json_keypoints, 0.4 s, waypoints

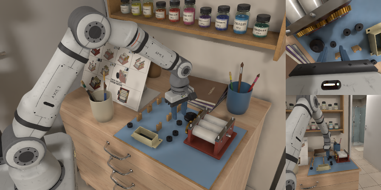R 617 123 66, 1 0 -100, -97 -25 -1, 37. Camera 295 -613 722, 19 80 -57, 96 -27 -7
{"arm": {"points": [616.5, 122.5, 186.4, 645.0, 130.0, 66.6, 589.6, 115.7, 66.2]}}

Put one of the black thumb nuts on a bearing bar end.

{"arm": {"points": [616.8, 122.5, 147.6, 645.3, 130.0, 27.9, 589.9, 115.7, 27.4]}}
